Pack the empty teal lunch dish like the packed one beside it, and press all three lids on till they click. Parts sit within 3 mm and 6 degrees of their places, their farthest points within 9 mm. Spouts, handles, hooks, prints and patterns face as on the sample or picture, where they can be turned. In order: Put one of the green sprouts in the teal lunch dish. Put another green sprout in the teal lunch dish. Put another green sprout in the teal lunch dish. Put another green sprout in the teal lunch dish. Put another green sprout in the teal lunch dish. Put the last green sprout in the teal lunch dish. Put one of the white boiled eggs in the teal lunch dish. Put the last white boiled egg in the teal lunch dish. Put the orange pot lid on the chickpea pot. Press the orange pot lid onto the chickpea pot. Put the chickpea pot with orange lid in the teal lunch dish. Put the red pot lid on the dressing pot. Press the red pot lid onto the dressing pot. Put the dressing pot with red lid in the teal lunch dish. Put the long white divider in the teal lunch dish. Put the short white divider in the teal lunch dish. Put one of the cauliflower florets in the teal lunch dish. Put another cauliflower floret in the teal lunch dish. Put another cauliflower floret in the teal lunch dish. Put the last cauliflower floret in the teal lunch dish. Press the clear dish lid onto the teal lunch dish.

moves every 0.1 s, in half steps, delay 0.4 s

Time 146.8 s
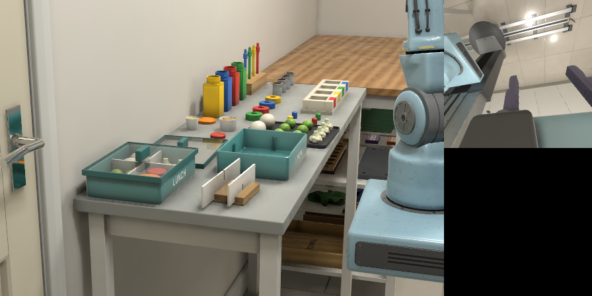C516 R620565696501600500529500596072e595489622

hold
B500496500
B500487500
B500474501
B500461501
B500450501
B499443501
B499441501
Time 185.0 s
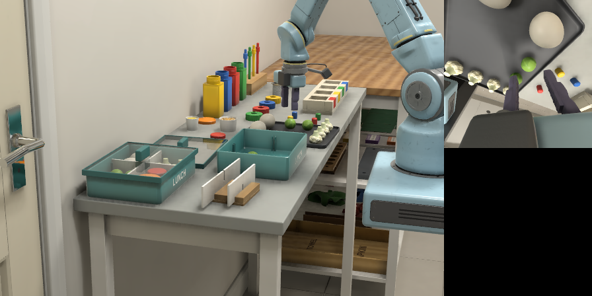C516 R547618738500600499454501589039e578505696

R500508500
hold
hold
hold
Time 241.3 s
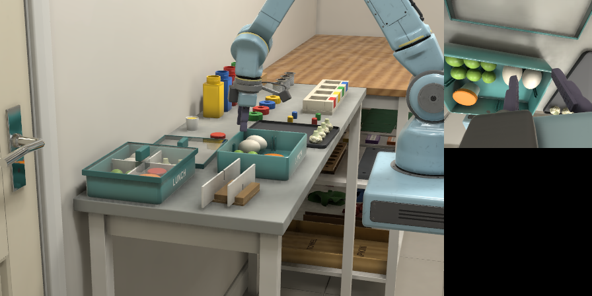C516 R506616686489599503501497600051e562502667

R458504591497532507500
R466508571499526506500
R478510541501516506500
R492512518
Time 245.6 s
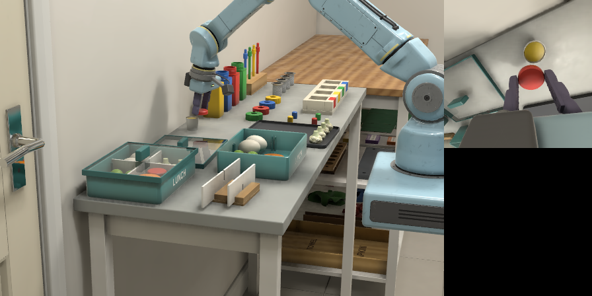C516 R478619735483598508546500589040e543529692

hold
R500500500
hold
R500500500500500502500
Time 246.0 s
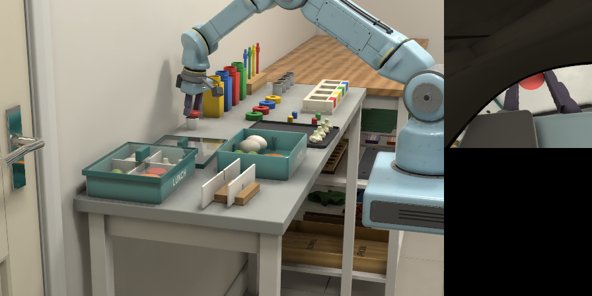C516 R474621739484598509548500588040e542533693

R498500500502500502500
R498504500
R500512498
R500518500
R500518500
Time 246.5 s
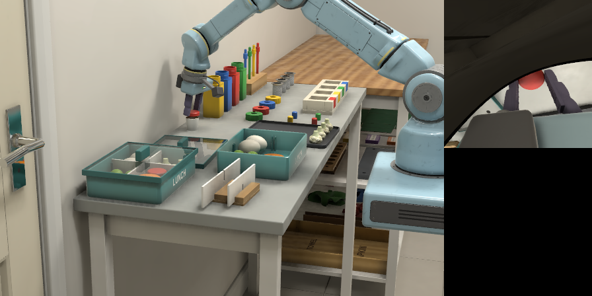C516 R474621739483598510548500588040e542532693

R500516500
R500518500
hold
R502514498498500500500
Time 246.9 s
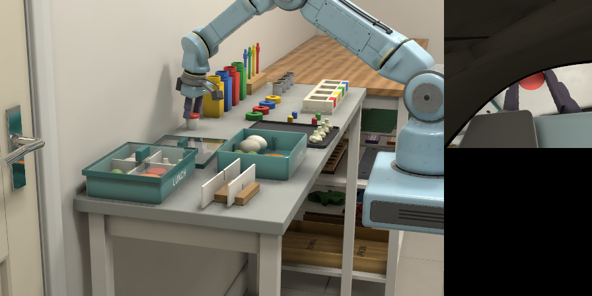C516 R474623739483598510548499588040e541533693

hold
hold
R502506498
R502500498498500498510
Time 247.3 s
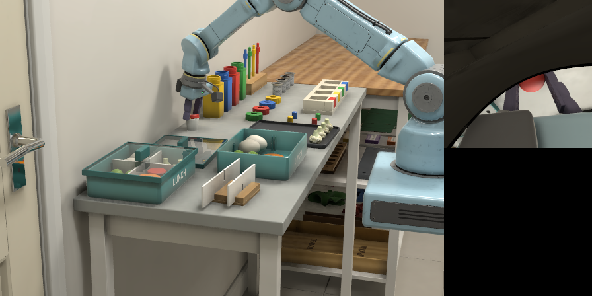C516 R474624739482598510548499588040e541534693

R500498500498500500506
hold
hold
R500498500
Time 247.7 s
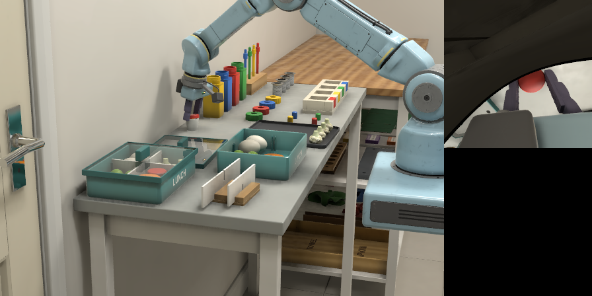C516 R474625739483598510548500588043e541534693

R500490498
R500482498
R501484504
R505490513
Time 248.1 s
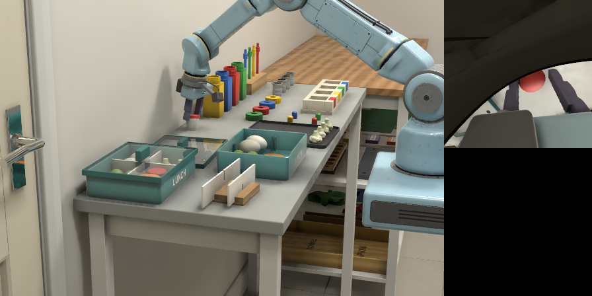C516 R474624739482598510548500588046e541534694

R510496529
R512500536
R508510527
R504518511
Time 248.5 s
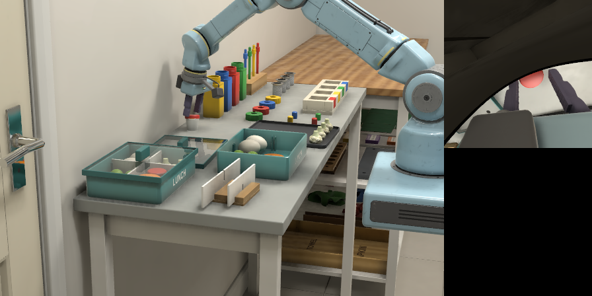C516 R475621741482598510548500588046e542532694

R502526502
R502536502
R501542504
R501546504
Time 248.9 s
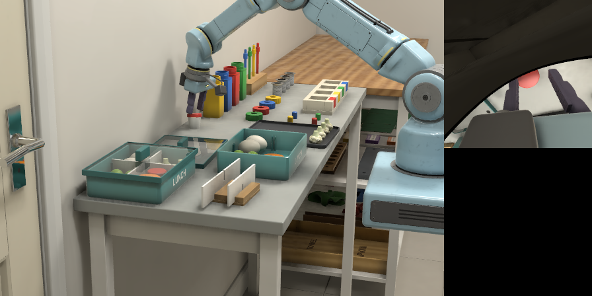C516 R476621745481598510548501588046e543534697

hold
hold
R501550506
R501552506
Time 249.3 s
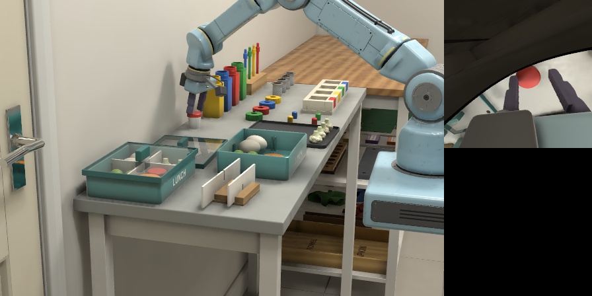C516 R476621745481598510548501588046e543534697

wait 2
R501544504
R501534504
R500522502
R500506502
R500494502502500498500
R500486498502500498504
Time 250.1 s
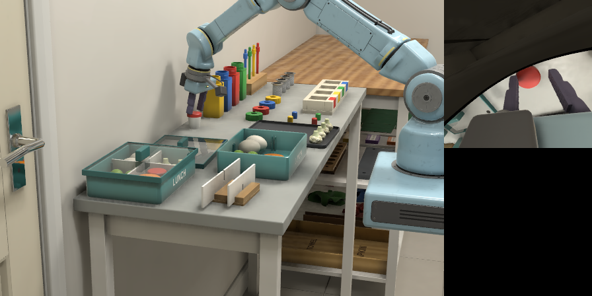C516 R476621745481598509548501588046e543534697

R496486491
R493494487
R496500491
hold
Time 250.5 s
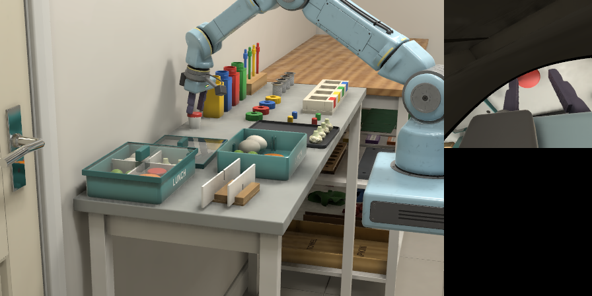C516 R476620745483598509548500588046e543533696

hold
hold
hold
hold
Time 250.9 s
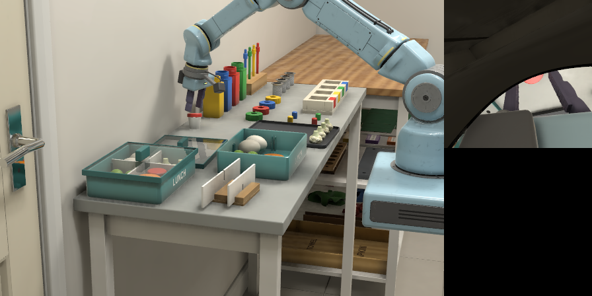C516 R475619743483598510548500588050e543532695

R498504498
R497508496
R499518496
R500526498
R500522500
R500514498
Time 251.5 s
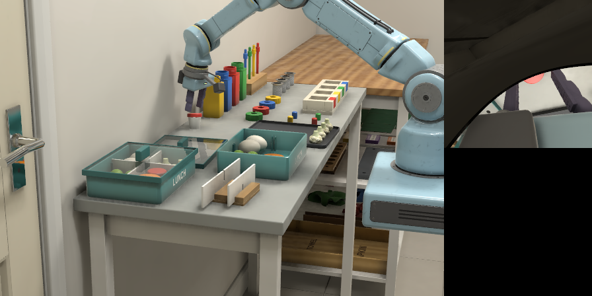C516 R475619743483598510548500588050e542533695

R499504496
R499502494
R499500494
R499500494
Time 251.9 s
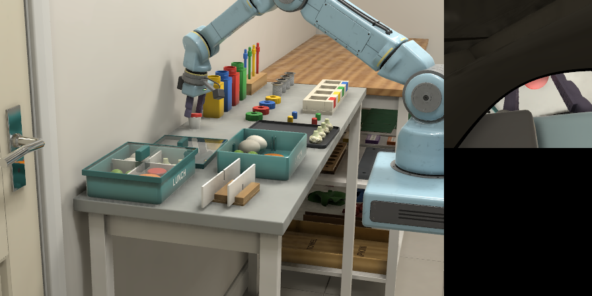C516 R475624742483598510548500588050e541534695

hold
hold
hold
R501494504
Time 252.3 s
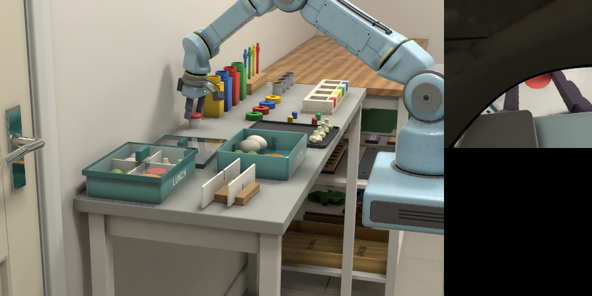C516 R475624741483598510548500588050e541534694

R504486507
R504482509
R505484513
R511492530
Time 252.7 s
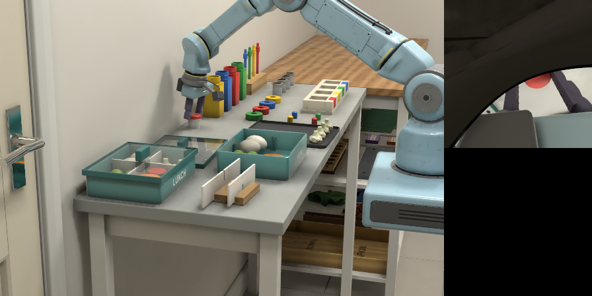C516 R475623741483598510548500588050e541534694

R517498543
R513508534
R505514513
R500522502
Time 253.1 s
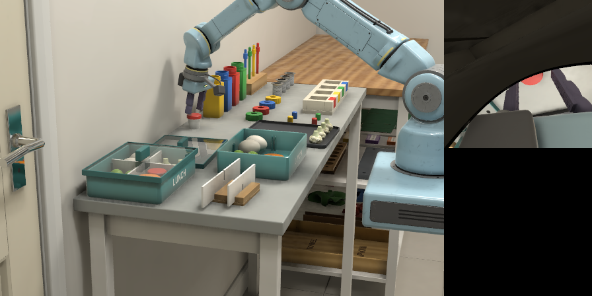C516 R476620745483598510548500588050e543533696

R500526502
R500530500
R500534500
R500534500
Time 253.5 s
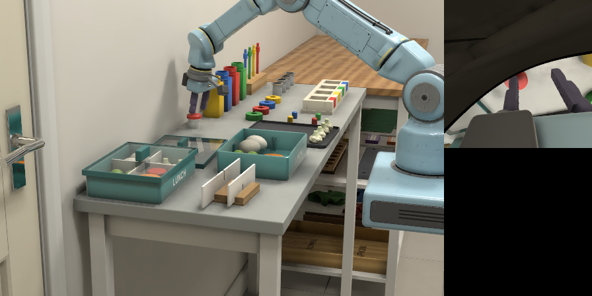C516 R478622749483598510548500588050e543535699

hold
hold
R500522500
R500510500
R499500496500498498500
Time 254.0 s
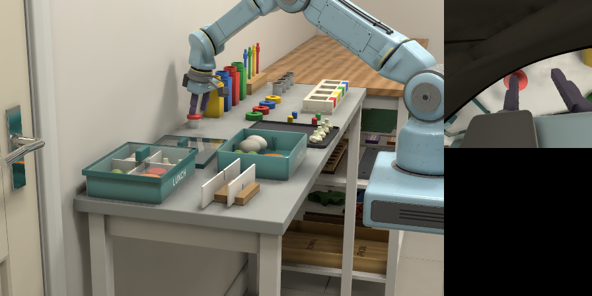C516 R478623749482598510548500588050e543536700

R498492490499492496500
R494490473496478493500
R493496458493468487500
R495510468496474489500
R497520486499486494500
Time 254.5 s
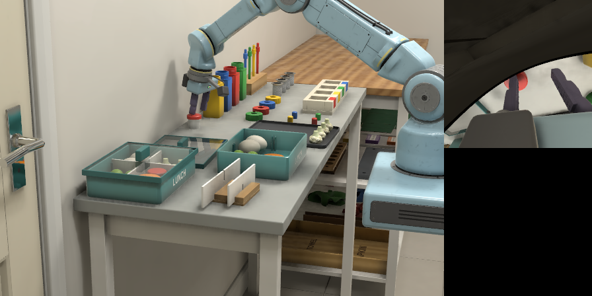C516 R478622749484598509546500589050e543535699

R500516498
R500510502500500500487
R501504504
hold
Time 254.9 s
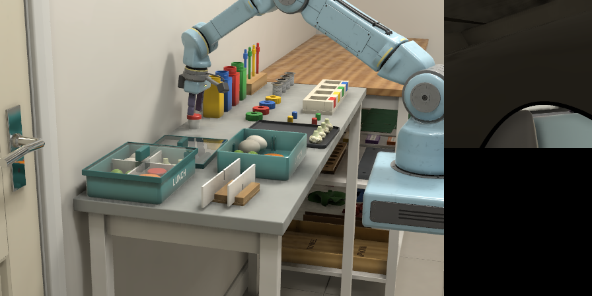C516 R477623742490599503529500596050e542537699

hold
hold
hold
R500500500500500500496
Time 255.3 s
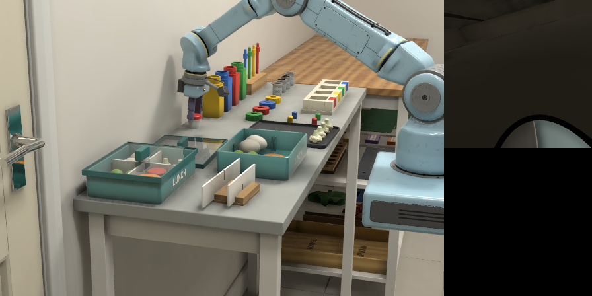C516 R477625743490599503529500596041e542538699

hold
hold
hold
hold
R500492500
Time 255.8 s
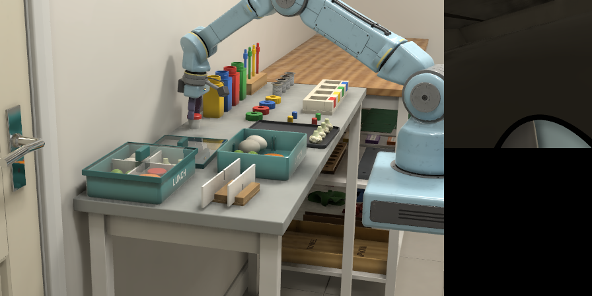C516 R477625743490599503529500596040e542538699

R500478500
R502452498
R504434491
R515436472500504500500
R526452450500510498500
R540472426500518498500
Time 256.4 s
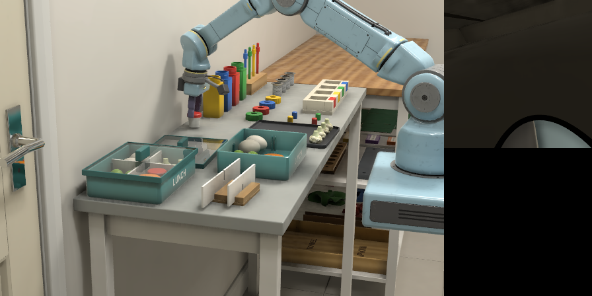C516 R477620743490599503529500596040e543535698

R549490412500524500500
R553500403500526500500
R553500403500526498500
R553500403500526498500
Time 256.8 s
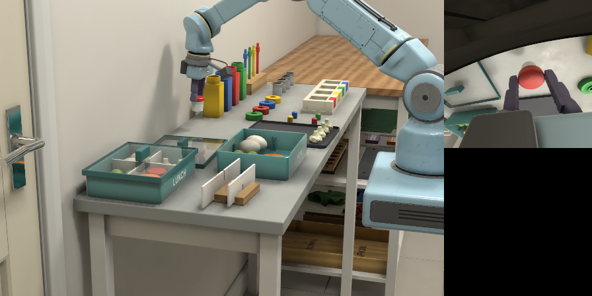C516 R482609733490599504537500593040e548523690

R551500403500526498500
R551500403500526498500
R552500405500526498500
R554500405500526500500
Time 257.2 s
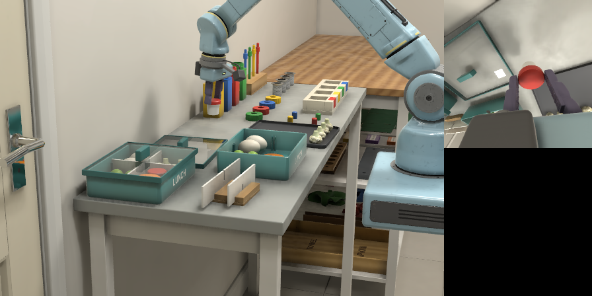C516 R493609712491599506554500584040e555510675

R553500403500526500500
R553498403500526498500
R552500405500526498500
R553500403500526500500
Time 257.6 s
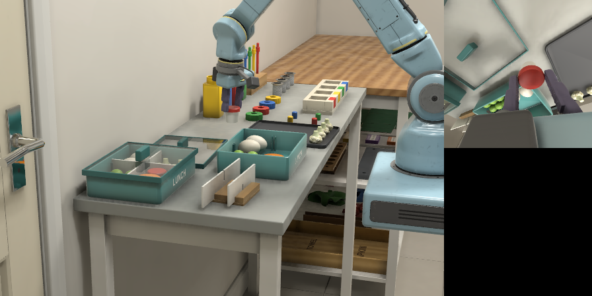C516 R503609693492599507568500573040e562502661

R552500407500526500500
R548500416500524498500
R540500426500520498500
R527500451500514500500
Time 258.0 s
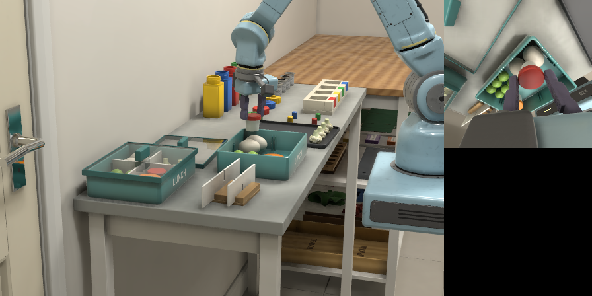C516 R516609669493599509583500556040e570496647

R513500475500508500500
R504500491
hold
hold
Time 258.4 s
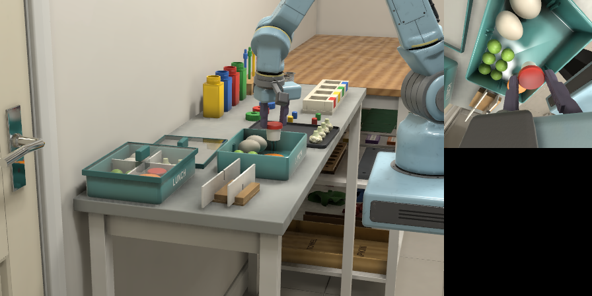C516 R524609654495599510590500543040e577494639

hold
hold
R500506500
R500516500498500502500
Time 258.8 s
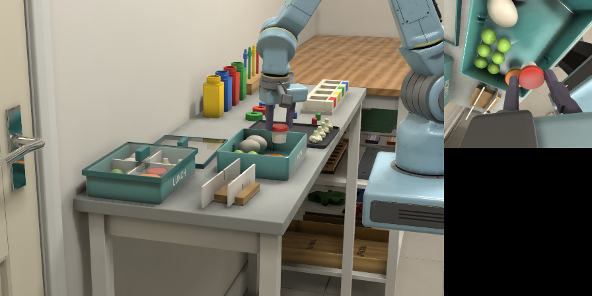C516 R525609652495599510591500542040e577494638

R500534500
R500550500
R500554500
R500546500
R500530498
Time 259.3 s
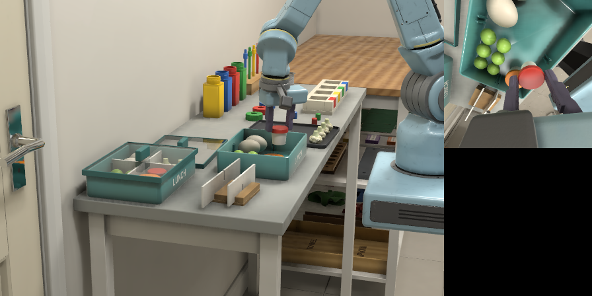C516 R525611652494599509591501542040e574495638

R499518496
hold
R500502500500500500510
R500500500500500500504
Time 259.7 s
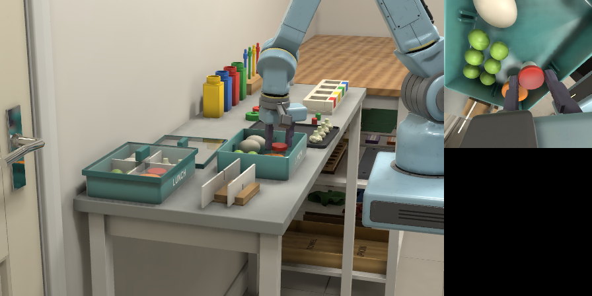C516 R525623652494599509591501542040e565500637

hold
hold
hold
hold
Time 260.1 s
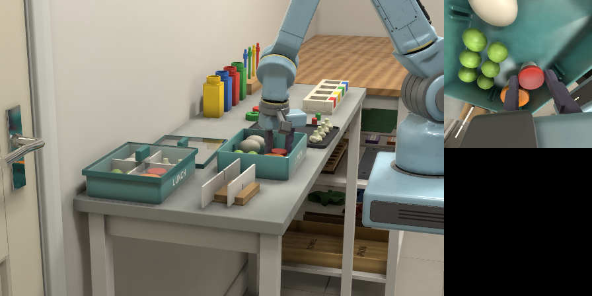C516 R525624652494599509591501542043e564500637

R500490500
R500476498
R494466493500504500500
R486464482498510500500
R471476461496522501500
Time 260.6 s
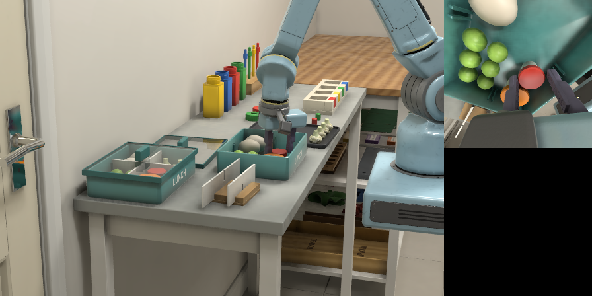C516 R525623652494599509591501542044e565500637

R459490439494534501473
R445500422494546499500
R441502416494554499500
R439502413493558497500
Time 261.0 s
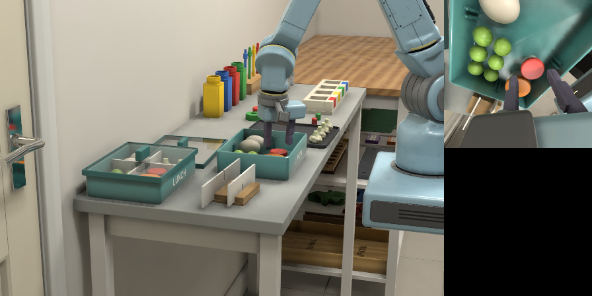C516 R522616648495600508594502534044e570498635

R439504415493556497500
R445506422493552497500e475540438
R455506434494542499500
R471506457494528499500
